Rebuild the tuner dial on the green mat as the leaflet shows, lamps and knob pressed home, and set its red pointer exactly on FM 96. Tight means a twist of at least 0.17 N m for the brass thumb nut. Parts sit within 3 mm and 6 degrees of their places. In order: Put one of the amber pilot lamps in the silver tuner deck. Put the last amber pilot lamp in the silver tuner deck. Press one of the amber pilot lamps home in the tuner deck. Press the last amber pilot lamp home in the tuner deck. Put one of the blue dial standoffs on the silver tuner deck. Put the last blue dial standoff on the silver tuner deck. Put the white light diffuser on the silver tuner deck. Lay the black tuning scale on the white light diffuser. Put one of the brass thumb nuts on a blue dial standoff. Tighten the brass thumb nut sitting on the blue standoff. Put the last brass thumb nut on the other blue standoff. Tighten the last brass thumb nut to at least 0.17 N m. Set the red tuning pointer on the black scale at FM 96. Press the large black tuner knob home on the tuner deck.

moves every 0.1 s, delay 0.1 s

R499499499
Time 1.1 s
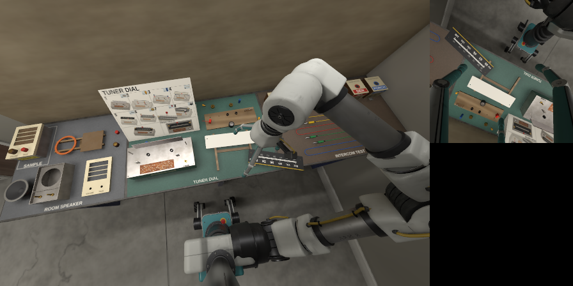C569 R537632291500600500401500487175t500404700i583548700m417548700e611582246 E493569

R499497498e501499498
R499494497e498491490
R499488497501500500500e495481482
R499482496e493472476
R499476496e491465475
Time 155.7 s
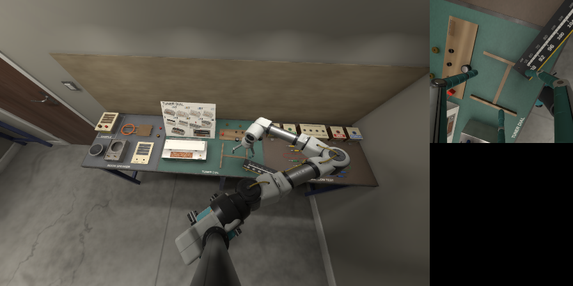C562 R557745356496600509472507404126t500431700i560535700m440534699e628646295 E465562

R561534445495505501500e508479432
R559535446496505501500e504483436
R552532451496505500500e501488449
R543529459497504500500
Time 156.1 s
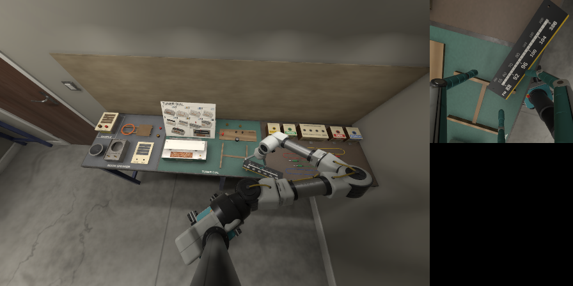C562 R575755342495600504467502406126t500431700i560535700m440534699e630641279 E465562

R529522472498503500500
R517517483
R507511492499501500500
R502508497
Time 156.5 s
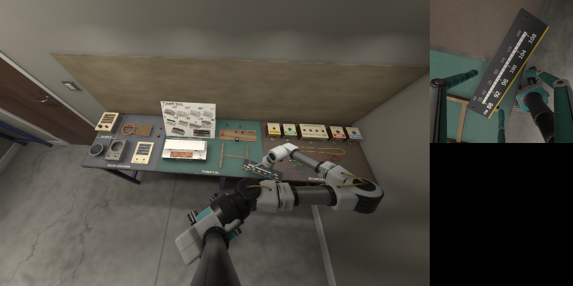C562 R587763331495600502464500407126t500431700i560535700m440534699e630639268 E465562

hold
R499502500
hold
hold
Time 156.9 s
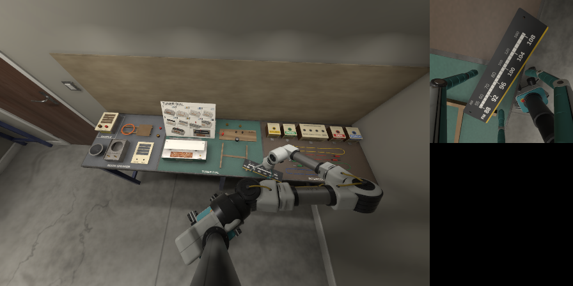C562 R587765330495600501463499407126t500431700i560535700m440534699e630639269 E465562

hold
hold
hold
R497499501
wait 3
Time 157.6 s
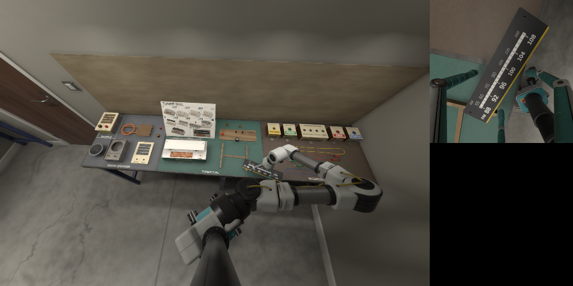C562 R587765331495600501463499407126t500431700i560535700m440534699e630640270 E465562

hold
R498503500
R498506500
R498510500
R498512500
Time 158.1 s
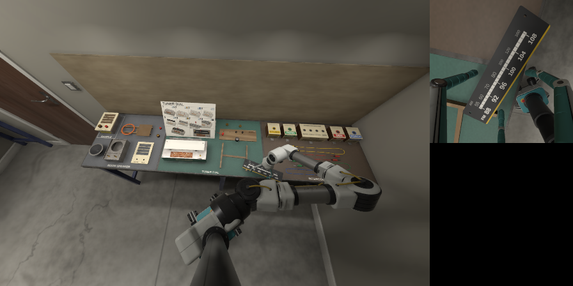C562 R587767331495600501463499407126t500431700i560535700m440534699e630640271 E465562

R498511500
R498508500
hold
hold
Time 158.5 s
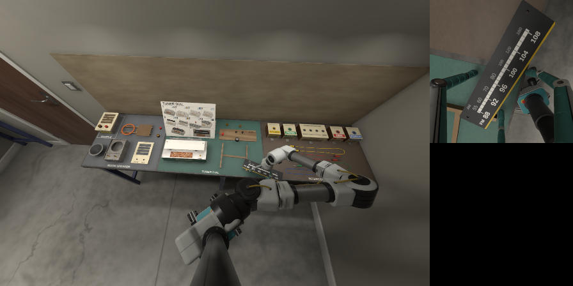C562 R586770331495600501463499407126t500431700i560535700m440534699e630641273 E465562

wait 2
Rt500506501i495497501m506497501
hold
Rt500506501i495497501
Rt500505500i497498500m504498500
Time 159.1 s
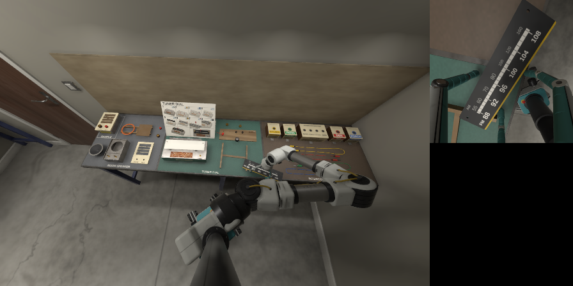C562 R586770331495600501463499407116t500436701i556532700m445532700e630641273 E465562

Rm503498500
Ri498499500
Rt500503500i498499500m502498500
Rm503498500
Rm503497500
Rt500503500
Ri499498500m502496500
Ri500498500
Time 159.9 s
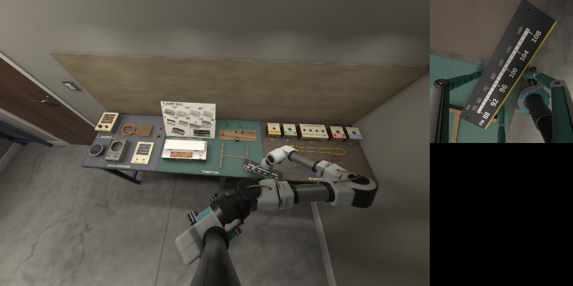C562 R586770331495600501463499407108t500440700i553531700m448529700e630641273 E465562

Rm502495500
Ri501498499
hold
R499496499
R499493499
R499488499e499499495
R498485499e499498493
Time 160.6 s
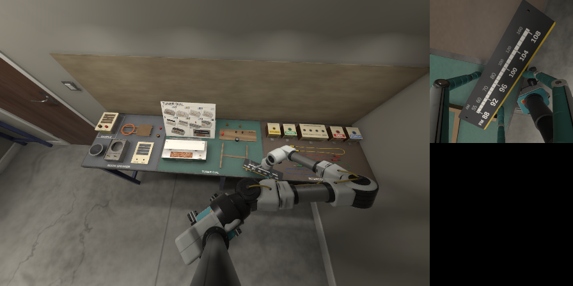C562 R586769331495600501463499407108t500440700i554530699m448529700e630641272 E465562

R498486500e500498492
R498488500i496499500m502500499e500499493
R499492500m502501499
Rm503502499
